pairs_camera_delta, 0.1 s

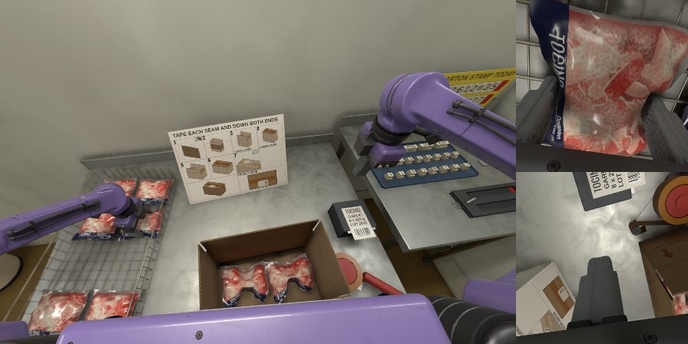R 263 -3 504, 0 59 81, 7 81 -59, 0. L -432 194 741, 0 57 82, -1 -82 57, 82. Base. Head -4 54. Camera 733, 0 -59 -81

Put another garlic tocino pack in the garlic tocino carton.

R: position x=-2 y=-2 z=+2 rotation rx=-0.2 ry=+0.0 rz=+0.0 | L: position x=-1 y=+8 z=+8 rotation rx=-1.0 ry=+0.0 rz=+0.0 grip=-8 | base forward=+0 left=+0 turn_left=+0.0
